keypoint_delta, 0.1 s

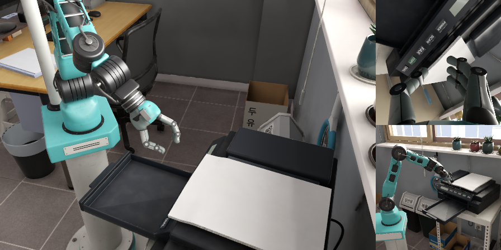R -52 535 659, 61 75 -26, 76 -47 45, 30, tips 0 -25 122, 19 20 123, 0 20 123, -19 20 123. Camera 795, 0 59 81, 100 0 0

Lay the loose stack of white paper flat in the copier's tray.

R500521486520489505509481484t500501500i500501500m500501500r500501500
